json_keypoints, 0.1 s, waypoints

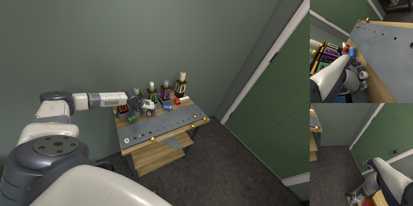R 427 -456 270, 0 0 -100, 100 0 0, 96, tips 15 -12 123, 21 106 124, 4 106 125, -13 107 122, -28 104 102. L 550 362 27, 17 17 -97, -71 71 0, 32, tips 15 -23 124, 24 -71 125, 6 -70 126, -10 -40 66, -22 -39 60. Base. Head 32 44. Camera 120 44 643, 61 38 -69, 53 -85 0
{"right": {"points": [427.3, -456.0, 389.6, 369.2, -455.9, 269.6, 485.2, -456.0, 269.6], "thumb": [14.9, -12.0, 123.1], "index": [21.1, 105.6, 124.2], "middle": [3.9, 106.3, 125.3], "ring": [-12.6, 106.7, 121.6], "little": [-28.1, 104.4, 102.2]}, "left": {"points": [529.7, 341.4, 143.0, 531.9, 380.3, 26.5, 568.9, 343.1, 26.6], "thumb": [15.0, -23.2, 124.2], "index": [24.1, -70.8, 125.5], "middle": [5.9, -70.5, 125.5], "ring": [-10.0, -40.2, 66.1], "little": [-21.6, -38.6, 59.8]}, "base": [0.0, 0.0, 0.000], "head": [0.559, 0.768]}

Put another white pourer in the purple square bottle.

{"left": {"points": [529.5, 341.8, 143.0, 534.7, 377.3, 26.5, 565.9, 346.3, 26.7], "thumb": [14.9, -26.3, 124.2], "index": [24.1, -65.8, 125.5], "middle": [5.9, -65.9, 124.7], "ring": [-10.2, -40.4, 65.2], "little": [-20.7, -38.4, 58.5]}}
